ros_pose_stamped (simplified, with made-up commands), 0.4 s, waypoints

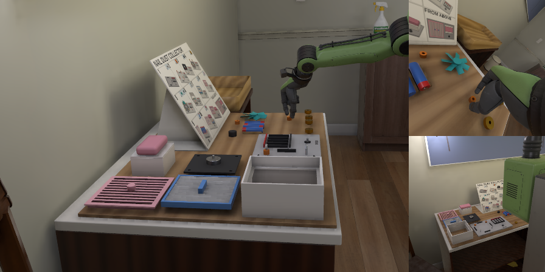R 463 -535 815, 0 0 -100, 31 -95 0, 14, tips 15 26 125, 15 67 126, 7 43 74, -10 40 66. Base. Camera 630 1047 1238, 8 -95 -30, -100 -6 -6
pose: {position: {x: 0.4629, y: -0.5351, z: 0.8152}, orientation: {x: 0.987, y: 0.159, z: -0.002, w: 0.001}}
gripper: {position: 0.0137}
thumb: {thumb_x: 0.0152, thumb_y: 0.0265, thumb_z: 0.1248}
index: {index_x: 0.0153, index_y: 0.0672, index_z: 0.1258}
middle: {middle_x: 0.0066, middle_y: 0.0433, middle_z: 0.0740}
ring: {ring_x: -0.0098, ring_y: 0.0402, ring_z: 0.0659}
base: {forward: 0.0000, left: 0.0000, turn_left: 0.000}

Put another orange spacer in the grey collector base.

pose: {position: {x: 0.4631, y: -0.5356, z: 0.8054}, orientation: {x: 0.986, y: 0.170, z: -0.001, w: 0.001}}
gripper: {position: 0.0136}
thumb: {thumb_x: 0.0150, thumb_y: 0.0266, thumb_z: 0.1248}
index: {index_x: 0.0152, index_y: 0.0669, index_z: 0.1258}
middle: {middle_x: 0.0066, middle_y: 0.0431, middle_z: 0.0736}
ring: {ring_x: -0.0098, ring_y: 0.0402, ring_z: 0.0660}
